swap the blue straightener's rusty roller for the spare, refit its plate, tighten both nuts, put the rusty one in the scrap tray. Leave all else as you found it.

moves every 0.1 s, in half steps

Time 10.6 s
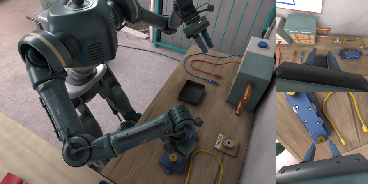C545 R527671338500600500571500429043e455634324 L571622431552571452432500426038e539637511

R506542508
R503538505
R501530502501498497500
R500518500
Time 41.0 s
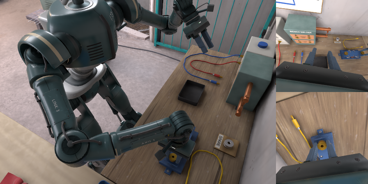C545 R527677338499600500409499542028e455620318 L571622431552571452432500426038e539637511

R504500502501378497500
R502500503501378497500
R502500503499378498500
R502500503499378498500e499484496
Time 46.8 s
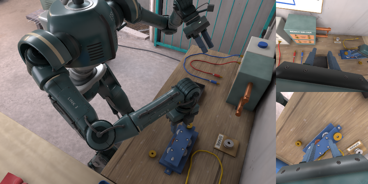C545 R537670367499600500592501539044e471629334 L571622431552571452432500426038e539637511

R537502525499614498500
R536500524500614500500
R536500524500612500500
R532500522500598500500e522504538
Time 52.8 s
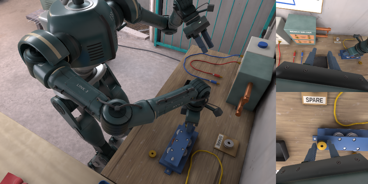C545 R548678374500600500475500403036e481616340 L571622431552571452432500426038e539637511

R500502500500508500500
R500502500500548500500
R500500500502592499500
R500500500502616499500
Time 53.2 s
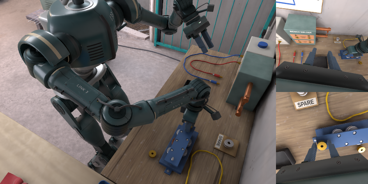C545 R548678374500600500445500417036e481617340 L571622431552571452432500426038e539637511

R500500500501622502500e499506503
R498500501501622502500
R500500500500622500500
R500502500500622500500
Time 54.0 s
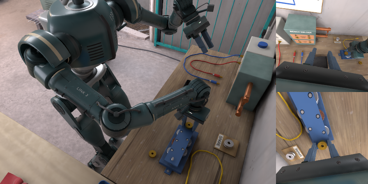C545 R548678374500600500420500560036e480622341 L571622431552571452432500426038e539637511

R498500501502622499500
R500500500501622502500
R501500502501620502500e500510507
R500502500500622500500
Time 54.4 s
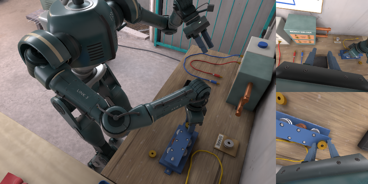C545 R548678374500600500506500600036e480625342 L571622432552571452432500426038e539637511

R500500500500622500500
R500500500500622500500
R500500500500622500500e497514507
R500500500502620499500
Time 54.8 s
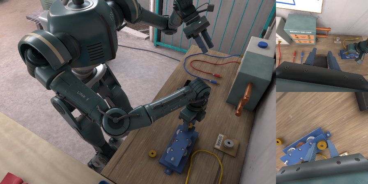C545 R548678374500600500581500559036e479628344 L571622432552571452432500426038e539637511

R500500500502620499500
R498500501500622500500
R498502501500622500500
R500500500500622500500e498516511
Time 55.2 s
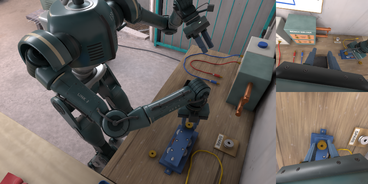C545 R548678374500600500597500476036e478633346 L571622432552571452432500426038e539637511

R500500500500614500500
R500500500500572500500
R500502500500528500500
hold
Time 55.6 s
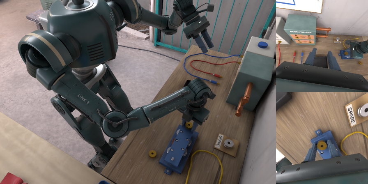C545 R548678374500600500571500429036e478635348 L571622432552571452432500426038e539637511

hold
R500500500500498500464
hold
hold
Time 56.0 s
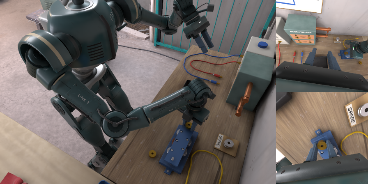C545 R548678374500600500571500430029e478635348 L571622431552571452432500426038e539637511

hold
R500500500500492500500
R500498500500452500500
R500498500500408500500
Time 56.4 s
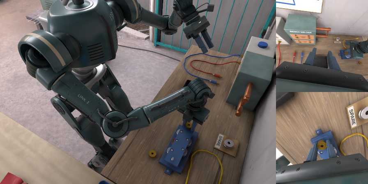C545 R548678374500600500580500440028e478635348 L571622431552571452432500426038e539637511

R500498500500384500500e503476483
R500498500500380500500
R500498500500378500500
R500498500500378500500
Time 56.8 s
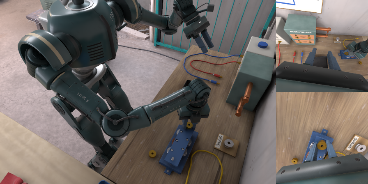C545 R548678374500600500598500520028e479630345 L571622431552571452432500426038e539637511

R500498500500378500500
R500498500499380498500e504478488
R500498500499378498500
R500498500500378500500
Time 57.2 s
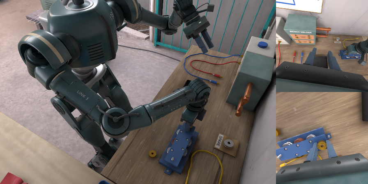C545 R548678374500600500548500588028e479626343 L571622431552571452432500426038e539637511

R500498500500378500500
R500498500500380500500
R500498500499378498500e504478492
R500498500499378498500
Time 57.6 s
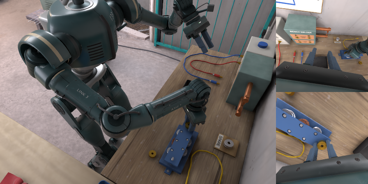C545 R548678374500600500463500593028e480623342 L571622431552571452432500426038e539637511

R499498498499378498500
R499498498499378498500
R501498497499378498500
R502498499499380498500
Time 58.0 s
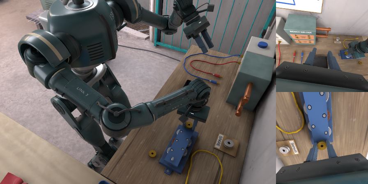C545 R548678374500600501405499531028e480621341 L571622432552571452432500426038e539637511

R502498499499380498500e501482494
R502498499499378498500
R502498499499378498500
R502498499499378498500
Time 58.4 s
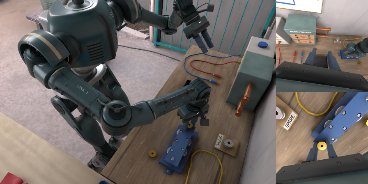C545 R548678374499600500415499448028e481618340 L571622432552571452432500426038e539637511

R502498499499378498500
R502498499501386497500
R502498499501428497500
R502498499501472497500
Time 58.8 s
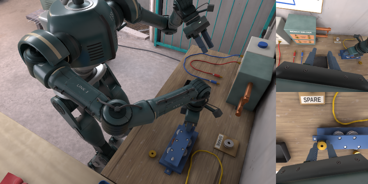C545 R548678374499600500470500405028e481617340 L571622432552571452432500426038e539637511

Re499492496
hold
hold
R502498499499500498510
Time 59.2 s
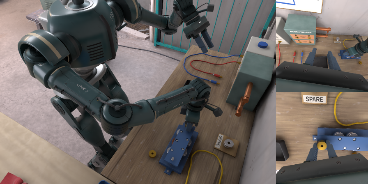C545 R548678374499600500475500403028e481616340 L571622432552571452432500426038e539637511

R502498499499500498508
hold
hold
R500500500502508499500
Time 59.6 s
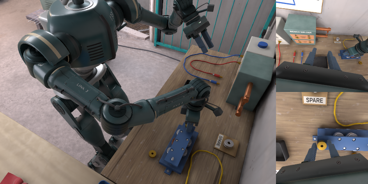C545 R548678374500600499475500403036e481615340 L571622431552571452432500426038e539637511

R500500500502550499500
R500500500500594500500
R500500500501616502500
R500500500501620502500e499508503
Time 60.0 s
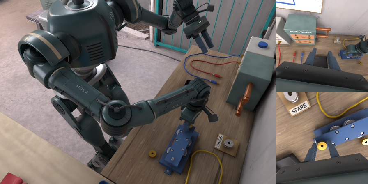C545 R548677374500600500436500423036e481617340 L571622431552571452432500426038e539637511

R500502500500622500500
R498500501500622500500
R498500501500622500500
R500500500502622499500e498508501
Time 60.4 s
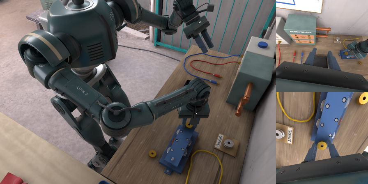C545 R548677374500600500400500500036e480620340 L571622432552571452432500426038e539637511

R500502500500620500500
R500500500500620500500
R500500500500622500500
R500500500502622499500
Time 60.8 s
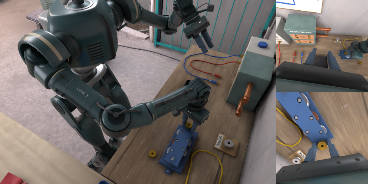C545 R548678374500600500444500583036e480622341 L571622431552571452432500426038e539637511

R500500500503622501500e498512504
R500500500501620502500
R500500500500620500500
R500502500500622500500
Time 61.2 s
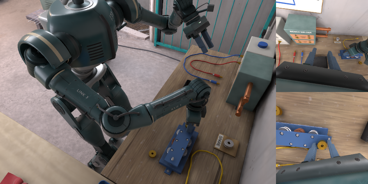C545 R548678374500600500528500596036e480625343 L571622431552571452432500426038e539637511

R500500500500622500500e499514506
R500500500500620500500
R500498500500620500500
R500500500502622499500
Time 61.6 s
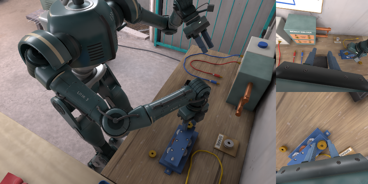C545 R548677374500600500591500541036e479629344 L571622432552571452432500426038e539637511

R500502500500622500500e497516509
R501502502500622500500
R500500500500622500500
R498500501500612500500
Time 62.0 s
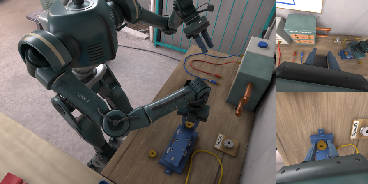C545 R548678374500600500594500466036e479633347 L571622431552571452432500426038e539637511

R500500500500572500500
R500500500500528500500
hold
hold
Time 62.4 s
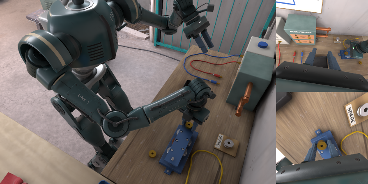C545 R548678374500600500571500429036e478635348 L571622431552571452432500426038e539637511

R500500500500500500464
hold
hold
hold
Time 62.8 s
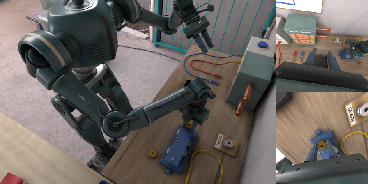C545 R548678374500600500571500429028e478635348 L571622431552571452432500426038e539637511

R500500500500492500500
R500500500500450500500
R500500500500406500500e501478484
R500500500500384500500
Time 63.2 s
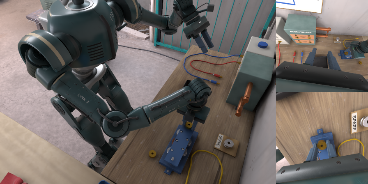C545 R548678374500600500590500457028e479633347 L571622431552571452432500426038e539637511

R500498500500380500500
R500498500500380500500
R500498500500378500500
R500498500500378500500e503476486
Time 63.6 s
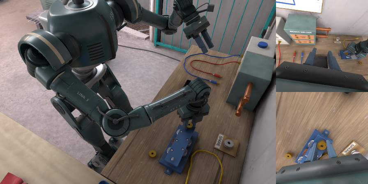C545 R548678374500600500595500530028e479629344 L571622431552571452432500426038e539637511

R500498500499378498500
R500498500500378500500
R500498500500378500500
R500498500500380500500
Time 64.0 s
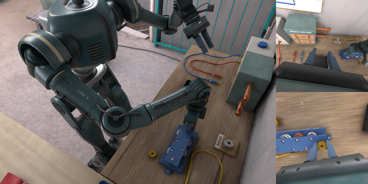C545 R548678374500600500527500596028e480625343 L571622432552571452432500426038e539637511

R500498500500380500500
R500498500499378498500e500480490
R499498498499378498500
R499498498500378500500
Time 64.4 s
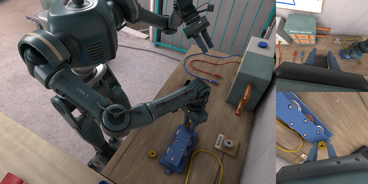C545 R548678374500600500444500583028e480622341 L571622432552571452432500426038e539637511

R499498498499378498500
R501498497499378498500
R501498497497378499500e501482494
R501498497497380499500
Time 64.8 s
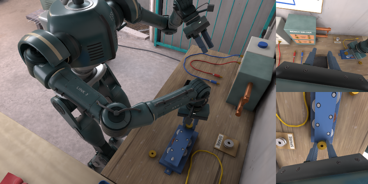C545 R548678374500600501400500510028e481619340 L571622432552571452432500426038e539637511

R501498497499380498500
R501498497499378498500
R502498499499378498500
R502498499499378498500e502482496
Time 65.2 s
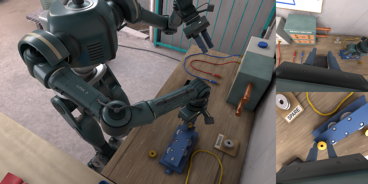C545 R548678374499600501428500430028e481617340 L571622431552571452432500426038e539637511

R502498499499388498500
R502498499499428498500
R502498499499472498500
R502498499499494498500
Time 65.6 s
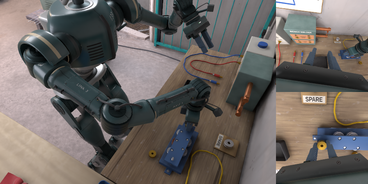C545 R548678374499600500474500403028e481615340 L571622431552571452432500426038e539637511

hold
R502498499499500498510
R502498499499500498508
hold
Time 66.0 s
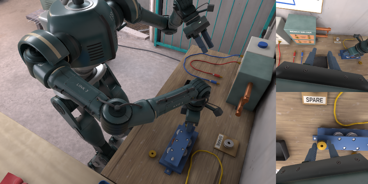C545 R548677374500600500475500403036e481615340 L571622431552571452432500426038e539637511

hold
R500502500500508500500
R500500500500550500500
R500500500500594500500
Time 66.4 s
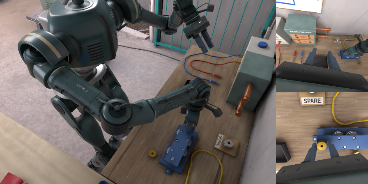C545 R548677374500600500462500408036e481616340 L571622431552571452432500426038e539637511

R500500500502616499500
R500500500502620499500
R500500500500622500500e499508503
R500502500501622502500
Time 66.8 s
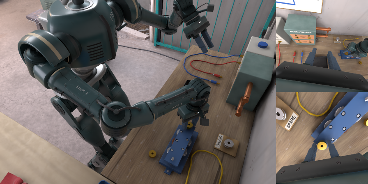C545 R548677374500600500409500458036e481618340 L571622431552571452432500426038e539637511

R500500500500622500500
R500500500500622500500e499508503
R499500503500620500500
R500500500500620500500
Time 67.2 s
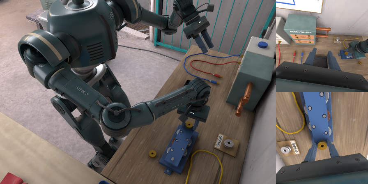C545 R548677374500600500409500542036e480620341 L571622431552571452432500426038e539637511

R500500500502620499500
R500500500502622499500
R498502501501622502500e498510504
R500500500501622502500
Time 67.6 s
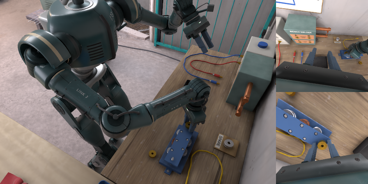C545 R548677374500600500485500599036e480623342 L571622431552571452432500426038e539637511

R500500500500622500500
R500500500500622500500
R500500500500620500500
R500500500500620500500e496514505
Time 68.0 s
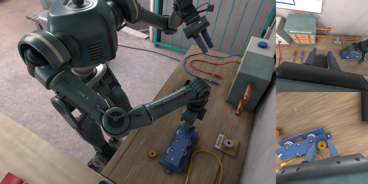C545 R548677374500600500566500575036e480627343 L571622432552571452432500426038e539637511

R500500500502622499500
R500500500502622499500
R500502500500620500500
R500500500500620500500e498516511
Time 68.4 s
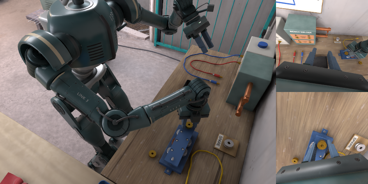C545 R548677374500600500600500509036e479631345 L571622431552571452432500426038e539637511

R500500500500622500500
R500500500500614500500
R500502500500572500500
R500500500500528500500
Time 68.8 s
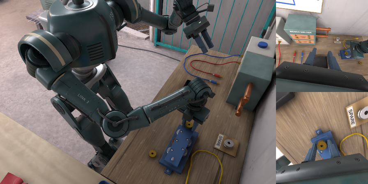C545 R548677374500600500572500431036e478634348 L571622431552571452432500426038e539637511

hold
hold
R500500500500500500464
hold
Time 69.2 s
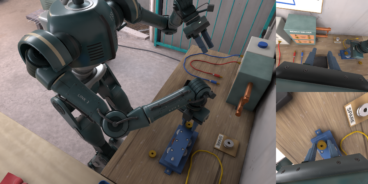C545 R548677374500600500571500429031e478634348 L571622431552571452432500426038e539637511

R500500500
hold
R500500500500492500500
R500500500500452500500
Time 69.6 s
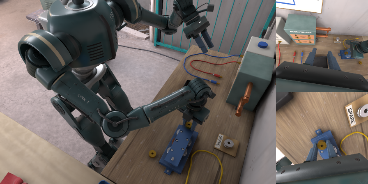C545 R548677374500600500574500433028e478634348 L571622431552571452432500426038e539637511

R500500500500406500500e504478485
R500500500500384500500
R500500500500380500500
R500500500500378500500
